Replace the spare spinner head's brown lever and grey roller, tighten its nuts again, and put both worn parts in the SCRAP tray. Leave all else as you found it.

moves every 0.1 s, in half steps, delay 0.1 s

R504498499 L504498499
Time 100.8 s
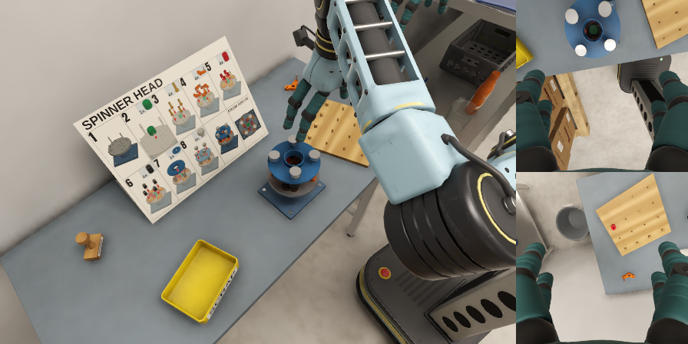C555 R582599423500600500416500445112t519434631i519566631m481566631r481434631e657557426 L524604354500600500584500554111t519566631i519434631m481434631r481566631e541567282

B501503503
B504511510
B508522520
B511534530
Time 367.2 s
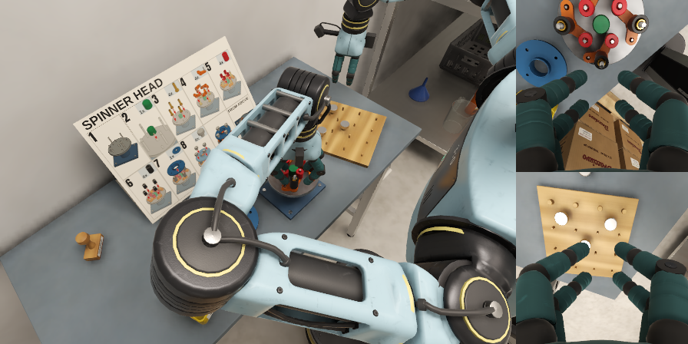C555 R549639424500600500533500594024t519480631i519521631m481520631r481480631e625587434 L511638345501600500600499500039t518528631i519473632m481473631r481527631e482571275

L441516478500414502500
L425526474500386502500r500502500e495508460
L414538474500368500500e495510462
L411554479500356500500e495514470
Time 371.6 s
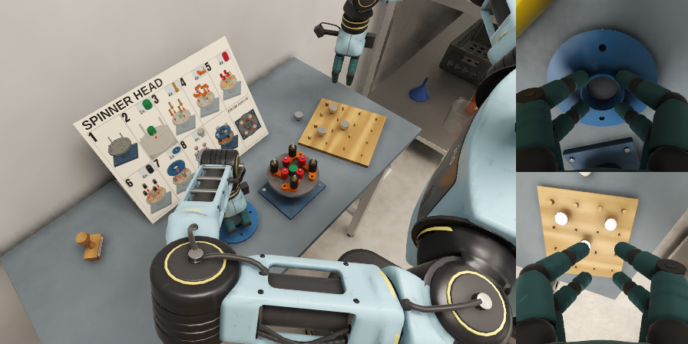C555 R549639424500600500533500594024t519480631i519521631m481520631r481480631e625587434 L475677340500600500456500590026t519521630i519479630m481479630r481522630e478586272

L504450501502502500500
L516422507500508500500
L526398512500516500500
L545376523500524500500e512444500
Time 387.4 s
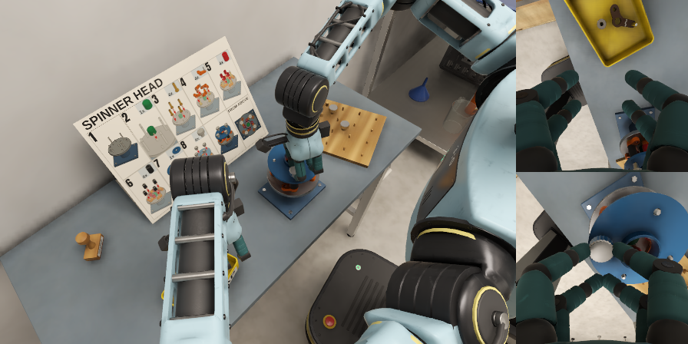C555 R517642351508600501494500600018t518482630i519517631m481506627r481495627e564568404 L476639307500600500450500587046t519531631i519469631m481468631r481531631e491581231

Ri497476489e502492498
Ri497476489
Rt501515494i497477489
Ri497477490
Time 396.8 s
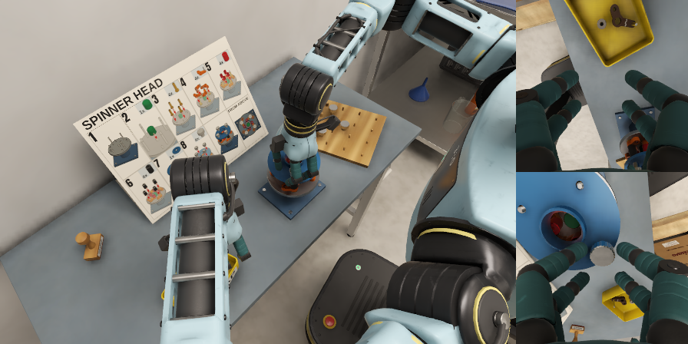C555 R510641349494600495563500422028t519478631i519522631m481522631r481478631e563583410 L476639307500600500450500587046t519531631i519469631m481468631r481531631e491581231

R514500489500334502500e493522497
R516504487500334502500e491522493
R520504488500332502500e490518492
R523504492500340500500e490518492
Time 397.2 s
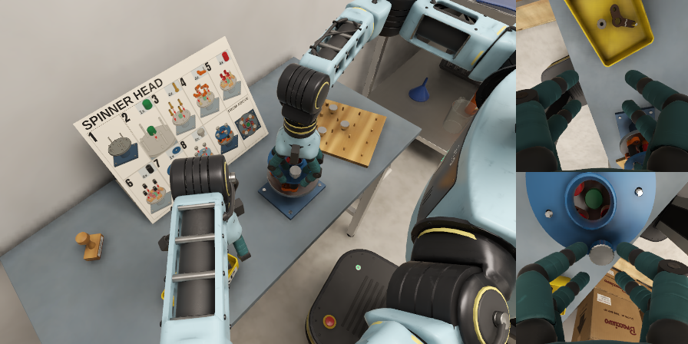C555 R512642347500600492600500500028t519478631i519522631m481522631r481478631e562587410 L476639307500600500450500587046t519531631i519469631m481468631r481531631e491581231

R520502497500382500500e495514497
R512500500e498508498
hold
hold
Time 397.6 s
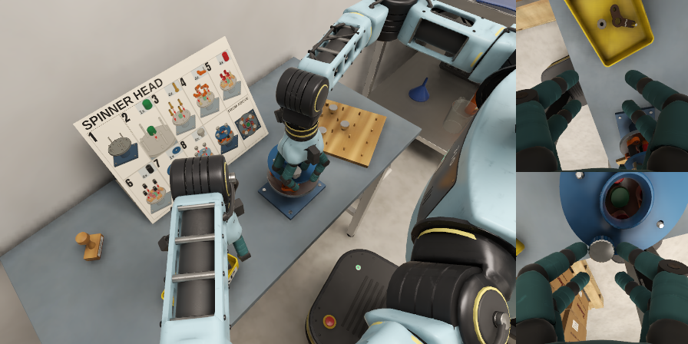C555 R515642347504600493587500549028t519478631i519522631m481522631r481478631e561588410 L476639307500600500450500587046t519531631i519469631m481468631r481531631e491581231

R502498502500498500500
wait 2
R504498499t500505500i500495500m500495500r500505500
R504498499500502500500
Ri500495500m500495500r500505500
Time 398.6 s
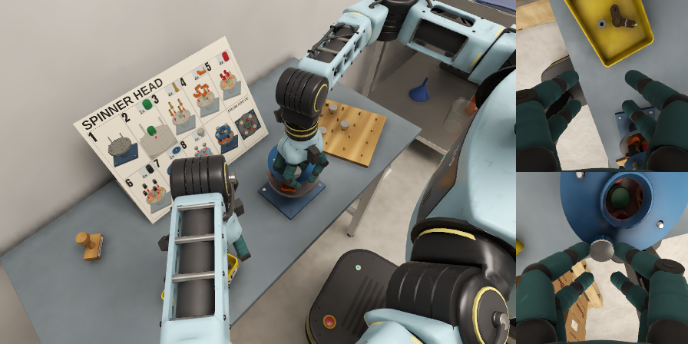C555 R514642346503600492593500538019t519483631i519518631m481508628r481492628e561588409 L476639307500600500450500587046t519531631i519469631m481468631r481531631e491581231

R480498501500658500500t500538473i500449451m500462462r500537462e502482500
R481498505500664500500t499537474i500449452m500463464r500537464e502484500
R482498511500666502500m500463463e502480498
R484498515500666502500i500449451e504478499
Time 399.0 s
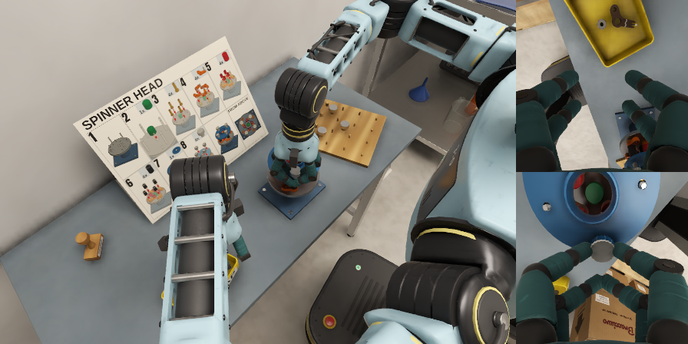C555 R510642346497600493591500458017t519484629i519517631m481504626r481496625e561585409 L476639307500600500450500587046t519531631i519469631m481468631r481531631e491581231

R487498518500666502500e501476496
R492498522500668502500e501478496
R496498525500668500500e501480496
R502498524500668500500e501478494
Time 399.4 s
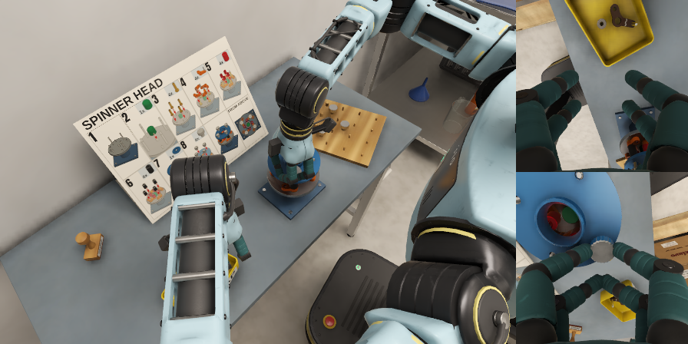C555 R508642349492600498525500403017t518484629i519517631m481504626r481496625e562582409 L476639307500600500450500587046t519531631i519469631m481468631r481531631e491581231

R506498525500666500500e501478494
R512498522502666500500e501478494
R516498520502666500500e501480494
R521498517502668500500e501480494
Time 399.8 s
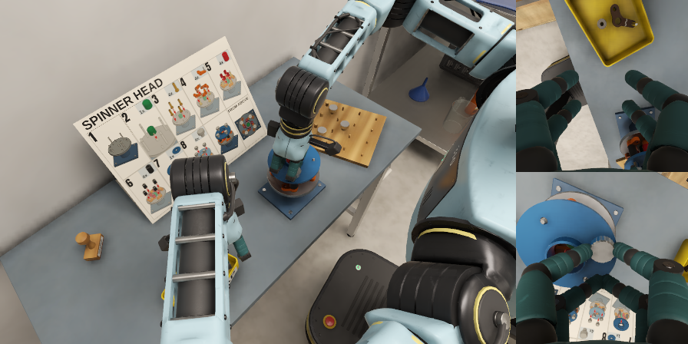C555 R509642353494600505440500420017t518484629i519517631m481504626r481496625e562578408 L476639307500600500450500587046t519531631i519469631m481468631r481531631e491581231

R524498512502668500500e501482494
R526498508500668500500e501482494
R527498503500666500500e501482492
R526498498500666500500e501482492
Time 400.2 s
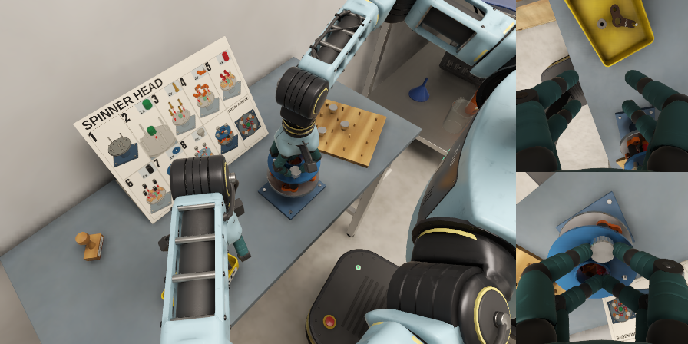C555 R512642355500600508400500497017t518484629i519517631m481504626r481496625e563575407 L476639307500600500450500587046t519531631i519469631m481468631r481531631e491581231

R525498492500666498500e501484492
R522498488500668498500e501484492
R520498484500668498500e501482492
R515498481500668498500e503480491
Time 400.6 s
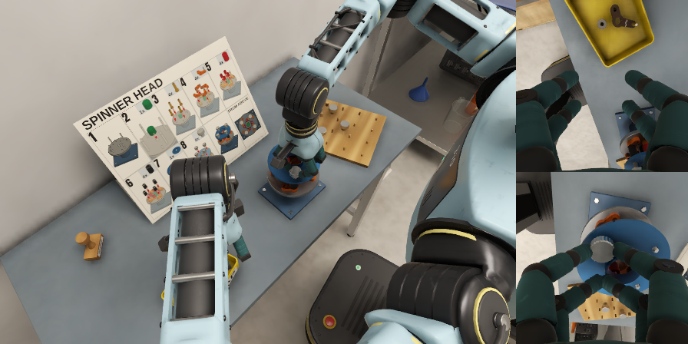C555 R516642353506600505434500575017t518484630i519517631m481504626r481496625e563572406 L476639307500600500450500587046t519531631i519469631m481468631r481531631e491581231

R511498480500660500500e503480491
R507498484500618500500e503486495
R505498491498570500500e502492498
hold
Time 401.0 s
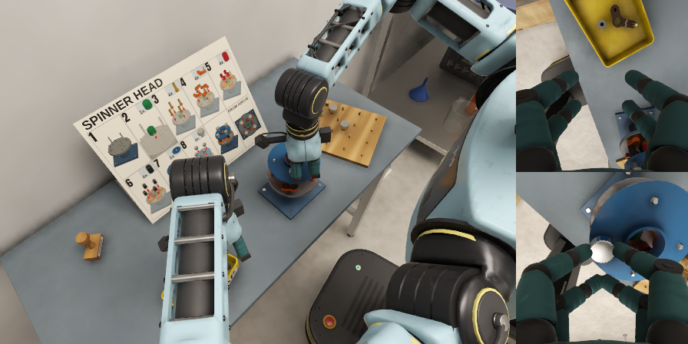C555 R517642350508600500507500600017t518484630i519517631m481504626r481496625e563570405 L476639307500600500450500587046t519531631i519469631m481468631r481531631e491581231

hold
Rt501537475i499449451
hold
Rt501530483i499456467m500469475r500531475
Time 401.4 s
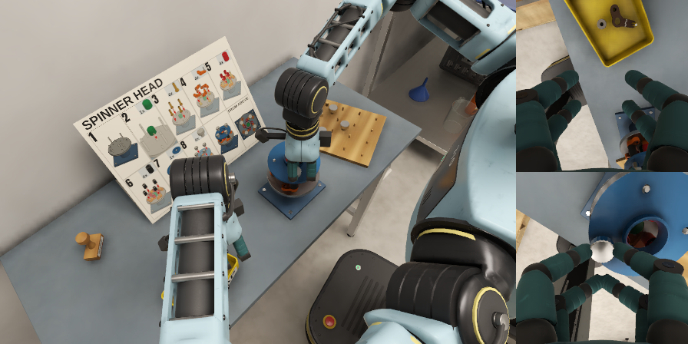C555 R517642350508600499515500599017t518484630i519517631m481504626r481496625e563569405 L476639307500600500450500587046t519531631i519469631m481468631r481531631e491581231

R504498501500498500500t500511495i499482492m500488493r500512493
R503498504500488500500t499499500i500501500m500501500r500499500
R499496508500448500500t499497500i500503500m500503500r500497500
R494494513500400500500t499497500i500504500m500503500r500497500
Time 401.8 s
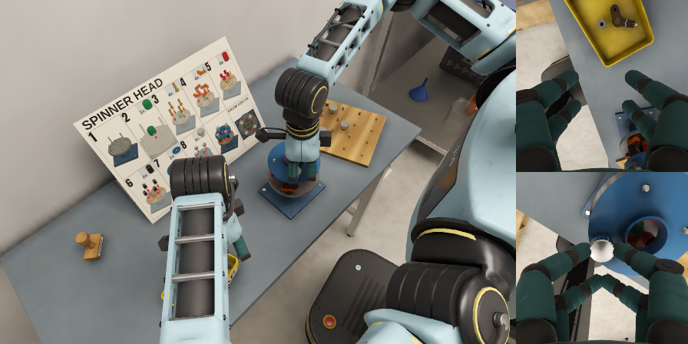C555 R517642350509600499512500599020t519482630i519518631m481506626r481494626e563570405 L476639307500600500450500587046t519531631i519469631m481468631r481531631e491581231

R490494514500362500500e490522500
R488496512500342500500e489520498
R488498510500336500500m500506502r500494502e492518499
R489498508500334500500m500510503r500490503e494518501
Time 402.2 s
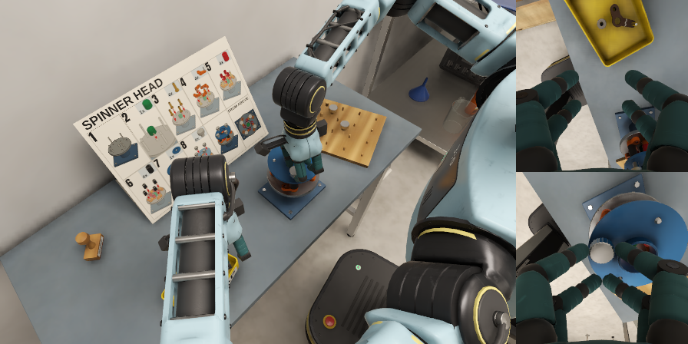C555 R515641352507600505445500584026t518479630i519521631m481509626r481492626e562573405 L476639307500600500450500587046t519531631i519469631m481468631r481531631e491581231

R489498506500332500500t501499501i500501500m500511504r500489504e497518505
R489500506500332500500m500509503r500491503e499518508
R488500502500332500500t501499501m500506502r500494502e502516510
R490500500500334500500r500496501
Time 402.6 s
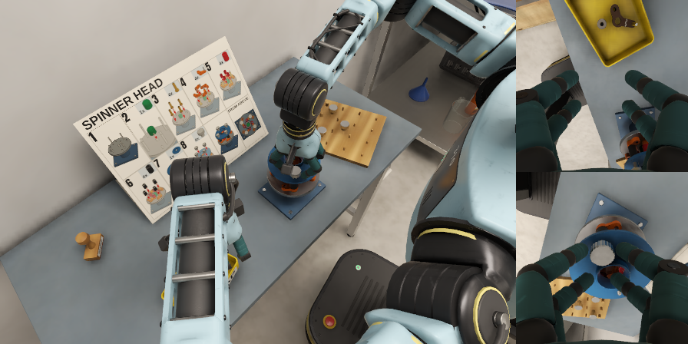C555 R513641353501600508400500509028t519478631i519522631m481519630r481481630e562576406 L476639307500600500450500587046t519531631i519469631m481468631r481531631e491581231

R491500495500334500500t500499500
R493498493500334500500m500502501r500498501
R492498491500334500500e504520513
R496498489500334500500e504518511
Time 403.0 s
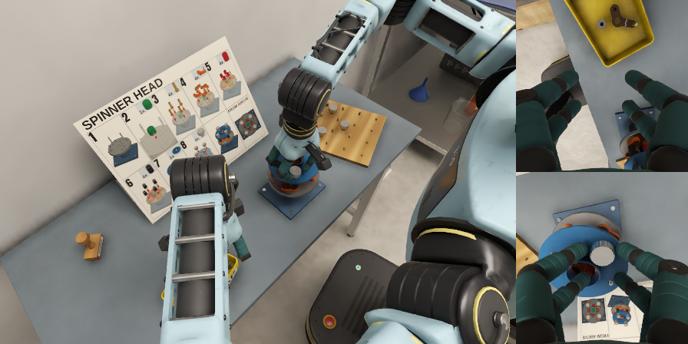C555 R511641353495600507423500437028t519478631i519522631m481521631r481478631e562578408 L476639307500600500450500587046t519531631i519469631m481468631r481531631e491581231

R498498488500332502500e504518511
R502500486500332502500e504520511
R506500487500332502500e501522508
R508500488500334502500e501524508
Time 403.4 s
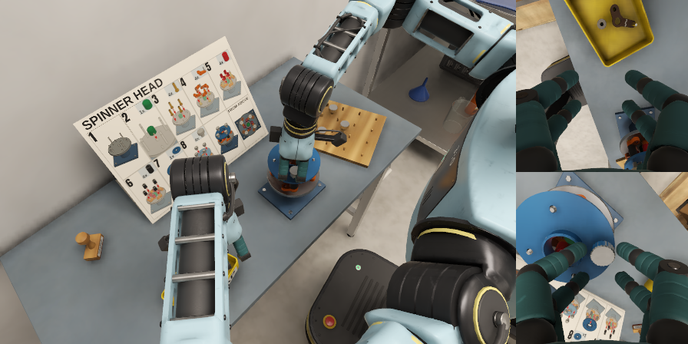C555 R510641350492600499512500401029t519477631i519522631m481523631r481477631e563582410 L476639307500600500450500587046t519531631i519469631m481468631r481531631e491581231

R510500490500334500500e499524504
R512498490500334500500e499524504
R514500487500332500500e493522497
R518502485500332500500e491522493
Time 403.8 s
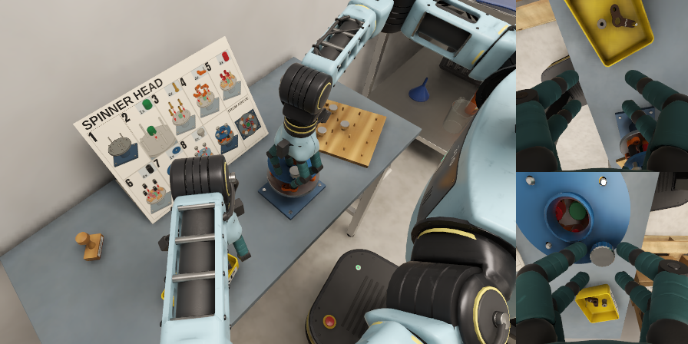C555 R511641348496600493585500447029t519477631i519522631m481523631r481477631e563585411 L476639307500600500450500587046t519531631i519469631m481468631r481531631e491581231

R520504488500332500500e490518492
R523504494500342500500
R518502499498382500500
hold
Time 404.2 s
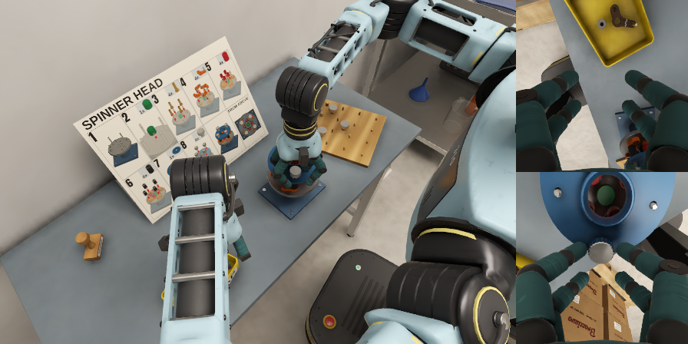C555 R514642347503600492595500531029t519477631i519522631m481523631r481477631e561588410 L476639307500600500450500587046t519531631i519469631m481468631r481531631e491581231

hold
hold
hold
hold
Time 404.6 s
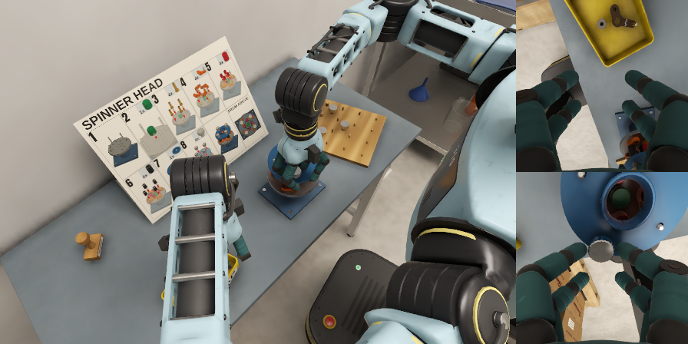C555 R515642347504600492587500550029t519477631i519522631m481523631r481477631e561589410 L476639307500600500450500587046t519531631i519469631m481468631r481531631e491581231

R504498499t500504500i500496500m500494500r500505500
R504500499502502502500
Rt500504500i500496500r500505500
R502500498502512502500t500504500i500496500m500496500r500505500
R495498497500550500500t500501500i500499500m500498499r500502499
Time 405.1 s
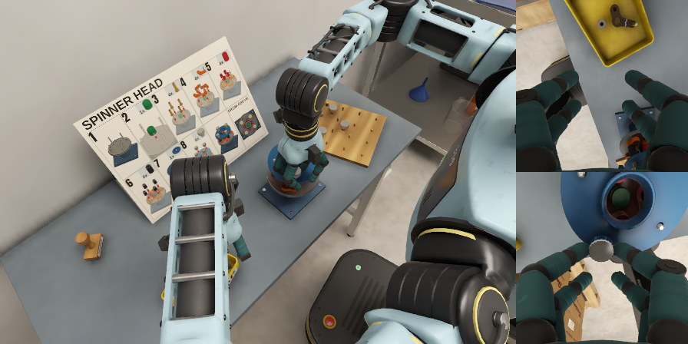C555 R515642347504600493587500549023t519480631i519519631m481518631r481481631e561589410 L476639307500600500450500587046t519531631i519469631m481468631r481531631e491581231

R489498496500596500500t500518493i500473488m500473487r500526487e500490498
R483500497500634500500t500533480i500454465m500455464r500544465e500488498
R480500501500652500500t500540470i500448448m500452449r500548450e499482496
R481500505500658500500t500537474i500450454m500462462r500538463e502484500
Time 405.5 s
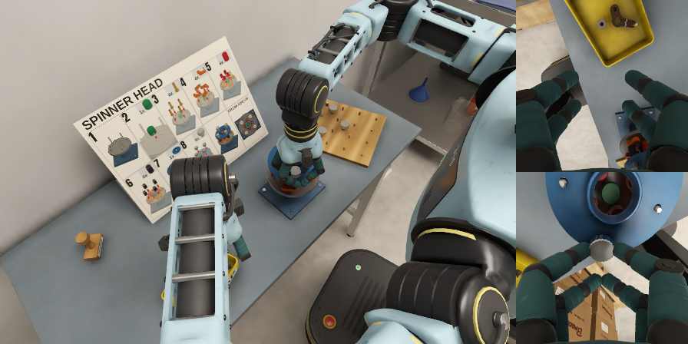C555 R512642346500600492600500503017t519483630i519517630m481504626r481495626e561587409 L476639307500600500450500587046t519531631i519469631m481468631r481531631e491581231

R482498511500660500500t500536476i500451456m500463464r500537465e502480498
R484498515500660502500e502480498
R487498518500660502500e502480498
R492498522500660502500t500535477e501478496
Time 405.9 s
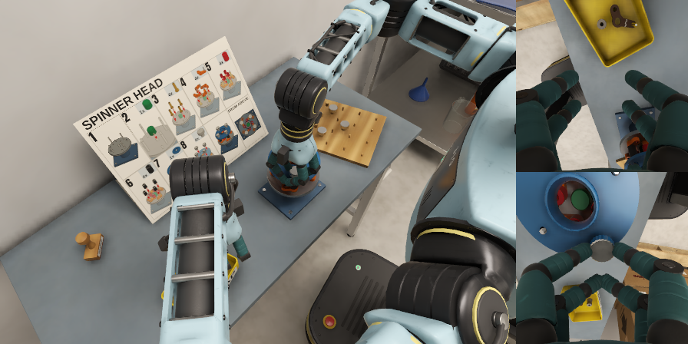C555 R509642347495600495568500427017t519484630i519517630m481504626r481495626e561584409 L476639307500600500450500587046t519531631i519469631m481468631r481531631e491581231

R496498523500660500500e501480496
R502498524500662500500e501480496
R506498523500662500500e501482496
R512498522500660500500e501482496
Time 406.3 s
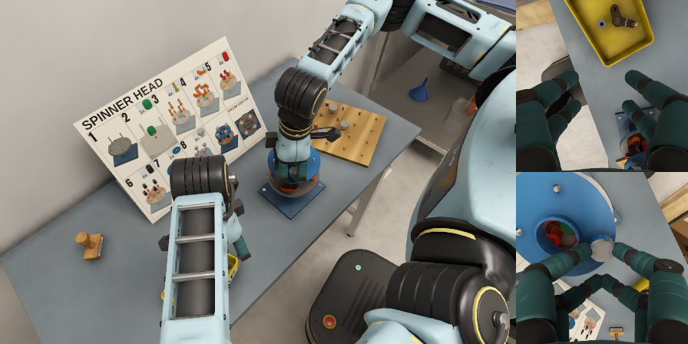C555 R508642350492600500500500400017t519484630i519517630m481504626r481495626e562581409 L476639307500600500450500587046t519531631i519469631m481468631r481531631e491581231

R516498520502660500500e501480494
R521498517502660500500e501482494
R522498512502660500500m500463465r500537466e501482494
R526498508500660500500e501484496
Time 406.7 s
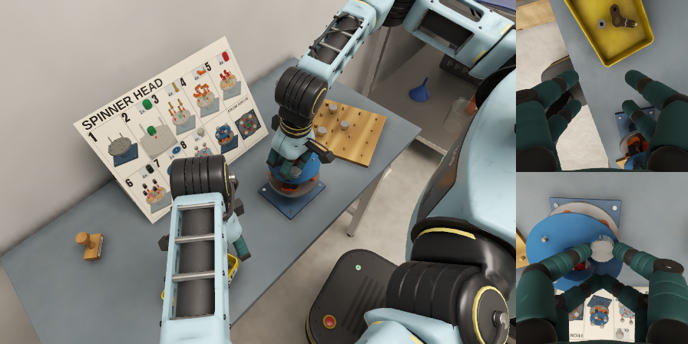C555 R510642354496600507418500443017t519484630i519517630m481504626r481495626e562578408 L476639307500600500450500587046t519531631i519469631m481468631r481531631e491581231

R527498503500660500500e501484496
R528498499500662500500e501484496
R525500494500662500500t500534478i500451457e501484494
R525500490500662500500i500451458m500464466r500536467e501484494
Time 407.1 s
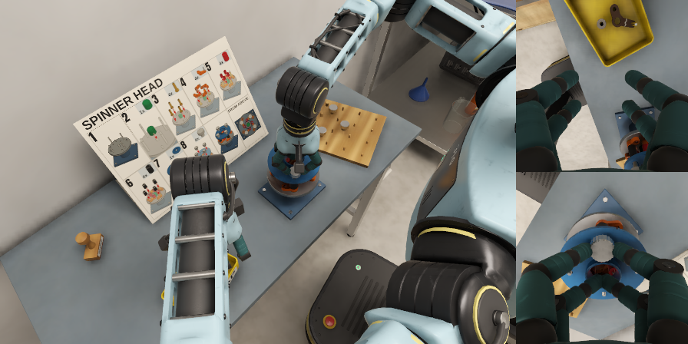C555 R514642355502600508403500526017t519484630i519517630m481504626r481495626e563575407 L476639307500600500450500587046t519531631i519469631m481468631r481531631e491581231

R522500484500660500500e501484492
R517498481500660498500e501484492
R513498480498660498500e503482493
R508500478498660500500e503480491
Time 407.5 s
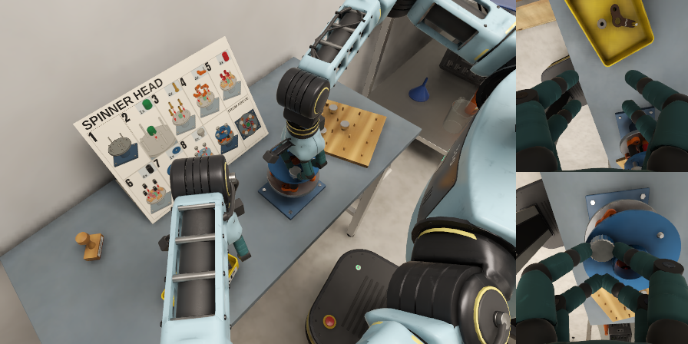C555 R517642352507600504456500590017t519484630i519517630m481504626r481495626e563572406 L476639307500600500450500587046t519531631i519469631m481468631r481531631e491581231

R504500477500652500500e503480491
R501498484500614500500e501484492
hold
hold
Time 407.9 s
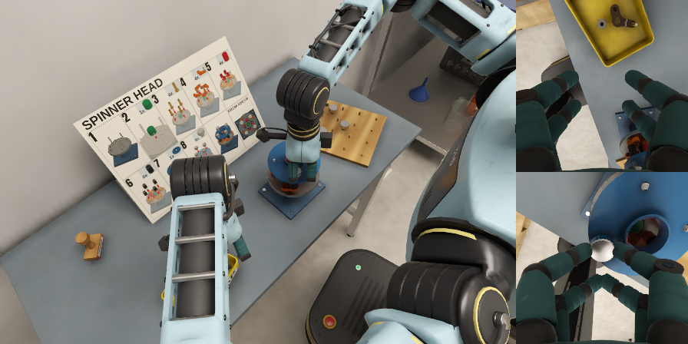C555 R517642349508600498524500597017t519484630i519517630m481504626r481495626e563570405 L476639307500600500450500587046t519531631i519469631m481468631r481531631e491581231

hold
hold
hold
Rt500527486i500459472m500470477r500529478
R502498502498490500500t500510497i500484494m500489494r500511494
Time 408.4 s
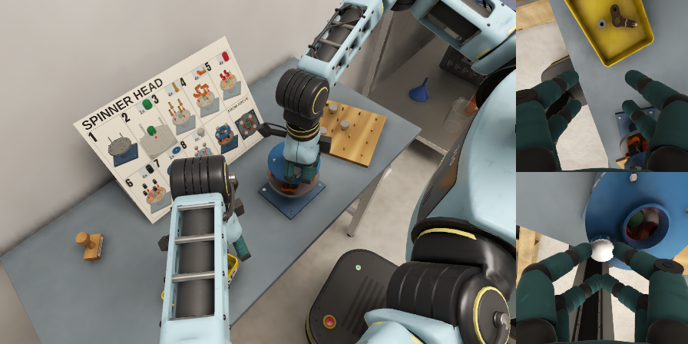C555 R517642349508600497536500593017t519484630i519517630m481504626r481495626e563569405 L476639307500600500450500587046t519531631i519469631m481468631r481531631e491581231

R499498508498448500500t500499500i500501500m500501500r500499500
R495496515498400500500t500497500i500503500m500503500r500497500
R491496518500362500500t500496500i500503500m500503500r500497500e492522501
R489496516500342500500r500498500e489522498
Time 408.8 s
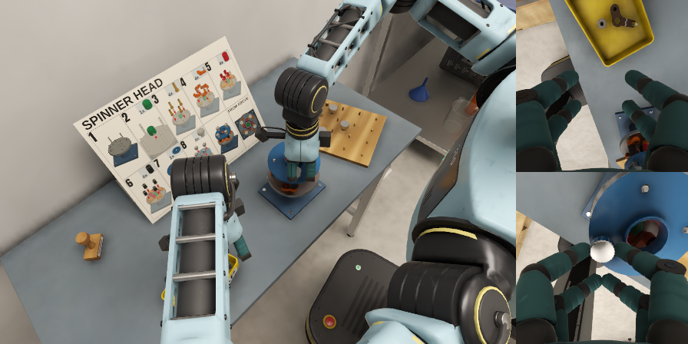C555 R516642350508600500497501600023t519480630i519520631m481507627r481492627e563572406 L476639307500600500450500587046t519531631i519469631m481468631r481531631e491581231

R490496514500336502500t500499499m500503500r500497500e492520499
R494498511500334502500t500500501i500501500m500510502r500491502e494520503
R493498509500334502500t500499500i500501500m500511503r500489503e497518505
R491500508500334500500t500499501i500501500m500511503r500490503e497518505
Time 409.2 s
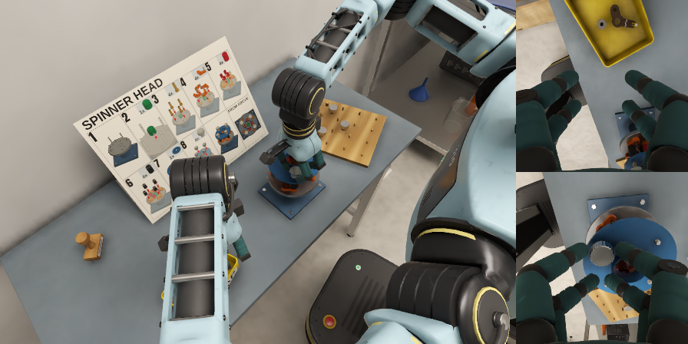C555 R514642352505600506421500561026t519479631i519521631m481514628r481485628e562574406 L476639307500600500450500587046t519531631i519469631m481468631r481531631e491581231

R489500504500332500500i500501500r500493503e497518505
R488498502500332500500t500499501m500505502e499518506
R489500498500332500500m500503501r500497501e502518510
R491498495500334502500e502518510
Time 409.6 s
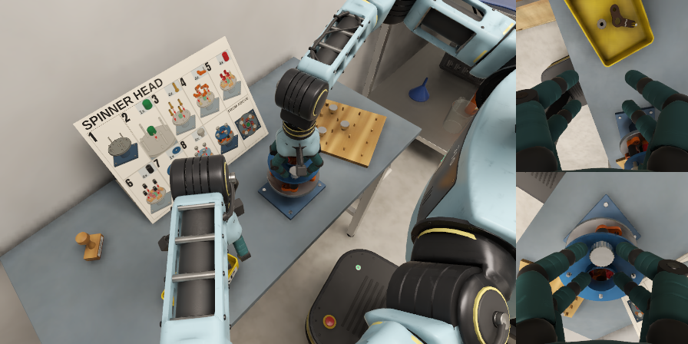C555 R512642353499600507403501477028t519478631i519522631m481521631r481479631e562577407 L476639307500600500450500587046t519531631i519469631m481468631r481531631e491581231

R493498493500334502500e502518510
R494498491500334502500e502520510
R496500489500332500500e501518508
R498500488500332500500
